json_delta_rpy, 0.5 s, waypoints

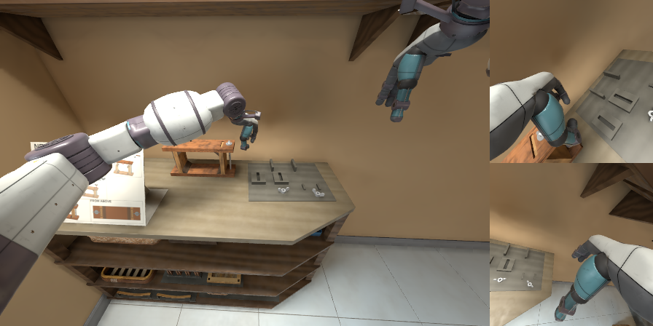R 738 -228 423, 0 0 -100, 98 -17 0, 119, tips 21 -14 152, 30 130 154, 6 130 155. L 858 172 184, 0 0 -100, -99 16 0, 23, tips 24 -28 133, 25 -89 135, 9 -54 92. Camera 228 23 546, 79 21 -58, 26 -97 0

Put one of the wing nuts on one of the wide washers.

{"right": {"position": {"x": -0.2, "y": -0.1, "z": 0.1}, "thumb": {"thumb_x": -0.1, "thumb_y": 0.1, "thumb_z": 0.0}}, "left": {"position": {"x": -27.4, "y": -175.0, "z": -71.6}, "rotation": {"roll": 0.0, "pitch": -0.3, "yaw": 7.8}, "thumb": {"thumb_x": 0.1, "thumb_y": 0.0, "thumb_z": 0.0}, "index": {"index_x": 0.0, "index_y": -0.1, "index_z": -0.1}, "middle": {"middle_x": 0.0, "middle_y": -0.1, "middle_z": 0.4}}}
